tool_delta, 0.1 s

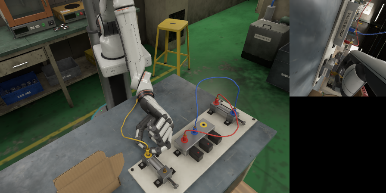R -29 575 380, -41 30 -86, 90 1 -43, 0, tips 25 52 155, 26 78 157, 10 64 89, -15 61 79, -32 59 72. Base. Camera 1476, -4 65 76, 100 6 0

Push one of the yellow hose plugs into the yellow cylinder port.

R500500501500500500501t504527484i506474483m500500501r500500500l501500501 B500500500
